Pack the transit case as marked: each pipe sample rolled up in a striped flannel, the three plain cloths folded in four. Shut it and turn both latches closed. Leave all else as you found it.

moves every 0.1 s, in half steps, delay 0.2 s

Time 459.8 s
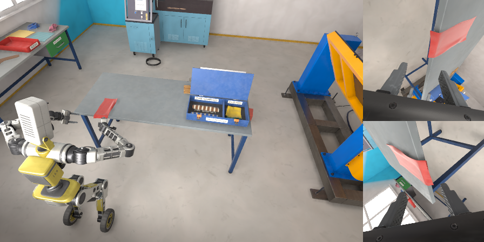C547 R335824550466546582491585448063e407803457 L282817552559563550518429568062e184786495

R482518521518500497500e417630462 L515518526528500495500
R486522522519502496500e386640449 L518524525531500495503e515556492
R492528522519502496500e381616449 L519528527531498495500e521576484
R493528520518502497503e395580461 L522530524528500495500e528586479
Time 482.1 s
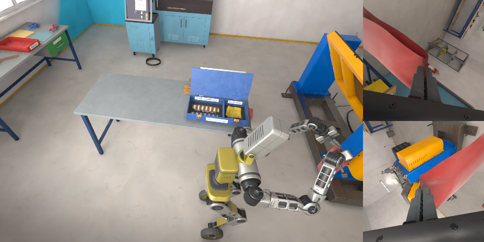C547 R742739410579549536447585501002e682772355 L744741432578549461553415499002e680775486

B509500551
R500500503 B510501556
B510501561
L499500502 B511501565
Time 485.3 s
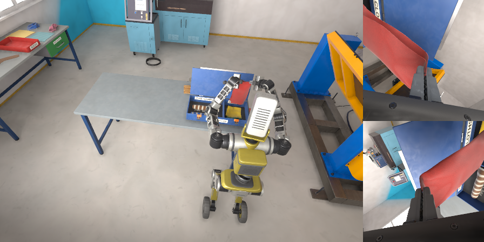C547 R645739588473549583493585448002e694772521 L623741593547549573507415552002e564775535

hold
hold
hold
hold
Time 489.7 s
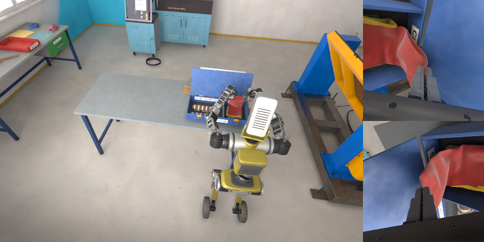C547 R650797609479575562488561422002e693787519 L628798614539575553512438578002e567788533

R504514517497500500500 L503514515
R500504506498500499500
hold
hold
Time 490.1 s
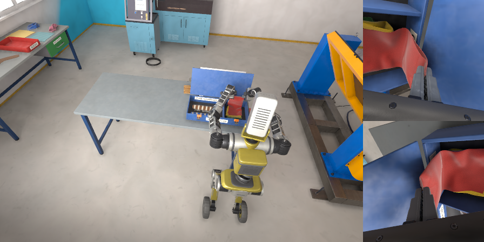C547 R651801614479577560488559420002e690786521 L629802618538577551513441580002e571785534

hold
hold
R500506487494502500500 L498506487495498503500
R499514473487504500500 L495514475489498507500
R497518469488502498500 L495520472489498507500
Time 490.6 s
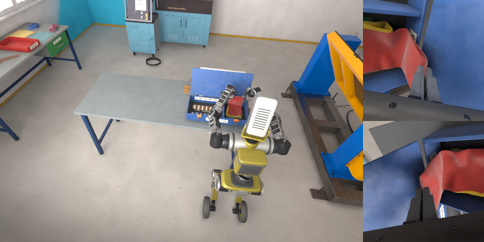C547 R651801613480578560488558420002e690786520 L629802618538578551513442580002e571786534

R498520472491502498500 L494522474492498504500
R498524475492502501500 L495524475493500502500
R498526477492500501500 L494526476493500502500
R498528477493500499500 L495526478492498504500
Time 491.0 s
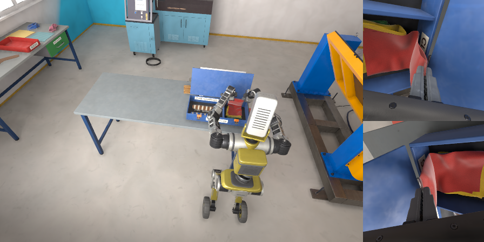C547 R650805607481582554486552416002e692789519 L628807612534582546513448584002e569789533

R497528479493502499500 L494528479492498504500
R498528480491502498500 L494528479492498504500
R498528480490500499500 L496528481492500504500
R498528480490500499500 L496530481490500505500
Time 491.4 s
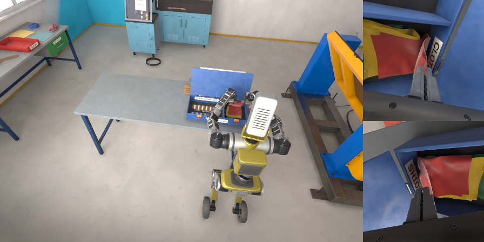C547 R649811602481585550485548413002e693793518 L627813607533585541514453587002e567793532

R498528480488502498500 L496530481490498505500
R497528482488502498500 L494528482490498505500
R497530482491502498500 L494530482490498505500
R499530483491502498500 L497530482490498505500
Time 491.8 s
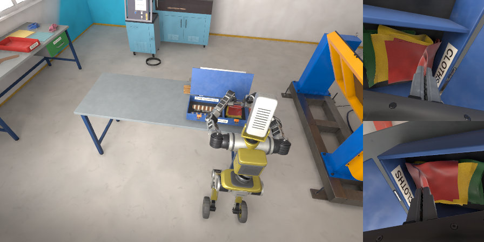C547 R648817598482589543485541410002e693795517 L626819602530589536514459590002e566796531

R500528482490500499500 L497530482492500504500
R498528480492500501500 L496528481493500502500
R499526483493500499500 L494526482493500502500
R501516490 L495516490
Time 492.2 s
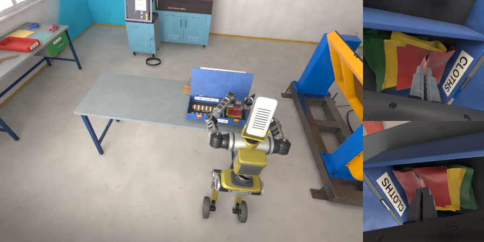C547 R648824594482591537485535407002e694798516 L626826598527591530515465593002e566799530

L497508497
hold
hold
R501506496 L499500502
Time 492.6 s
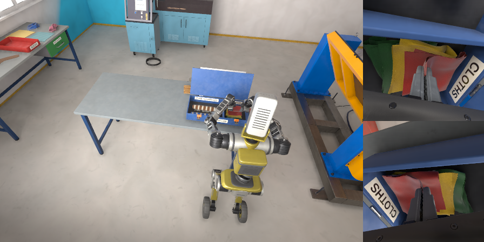C547 R647826592483592535485533407002e694799516 L625829596527592528515467593002e565800530

R501510490 L499502502
R501512490 L499502502500498500500
R502512491 L497502500
R502508494 L497502500
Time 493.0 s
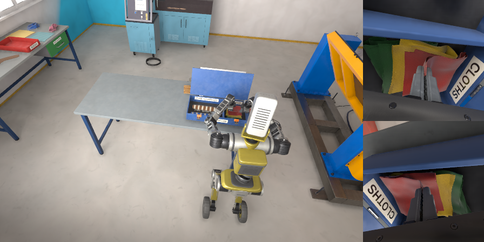C547 R647828591483592535485533407002e695801515 L626829596527592528515468593002e565800529

hold
hold
hold
R502494501497500500540 L497492503499500502540
R502490501496500499540 L497486503496500502540
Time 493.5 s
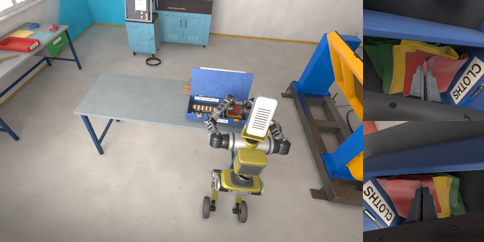C547 R647829590482592535485533407002e695802514 L626829596527592528515468593002e565801529

R502492501496500499540 L499488502497500500540
R497496500498500499520
hold
R500500500
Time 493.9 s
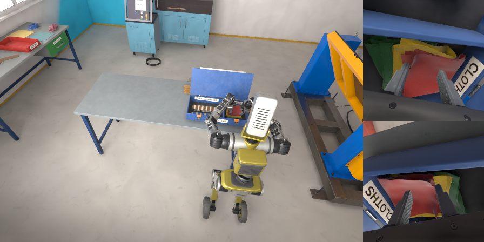C547 R647828590483593533485530406045e694800515 L625828596527593526515469594052e566799530

hold
hold
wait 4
R502476501499500502500 L498478493499500502500
R503452503496500502500 L496454486496500502500
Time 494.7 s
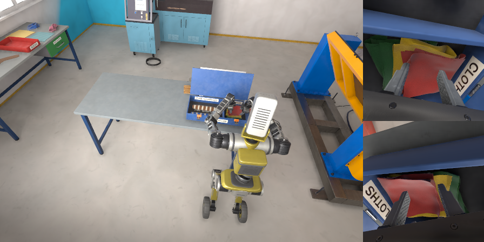C547 R647828590483593533485531406053e694800515 L625827596527593526515469594052e566799530

R503442503 L495442488496500502500
R504444501498500499500 L492446491e505478510
R508444496500500497500 L490446497502500504500
R511444493503502497500 L487446500505500504500
